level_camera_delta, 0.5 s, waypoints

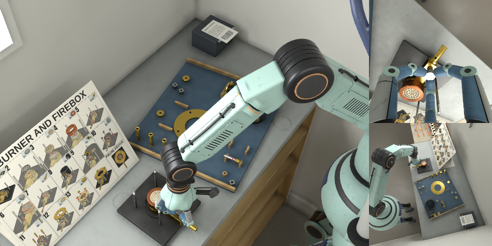R -17 1169 620, 0 100 0, -53 0 -85, 16, tips 0 -17 132, 14 7 132, -13 7 133. Base. Camera 1229, 0 78 62, 100 0 0

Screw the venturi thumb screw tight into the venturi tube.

R500508500500500500485t500503499i495498497m506497496 B499500500
